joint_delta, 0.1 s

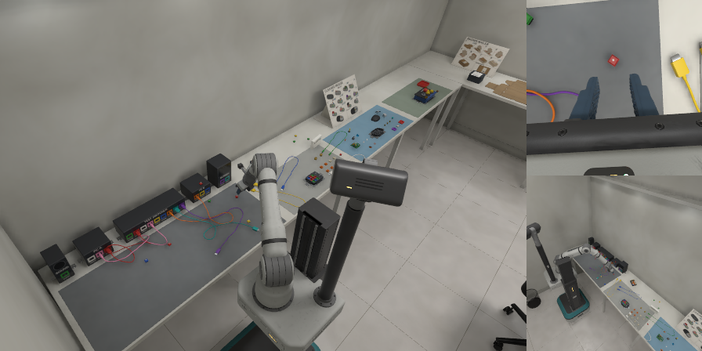R joints 125 55 85 38 24 -70, -292 -599 85, 1 -42 -91, -100 -4 1, 36. Torso joints 585. Base. Camera 617 432 1419, -54 -52 -66, -72 69 6

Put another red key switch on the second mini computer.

R496502500494490524500 B500500500
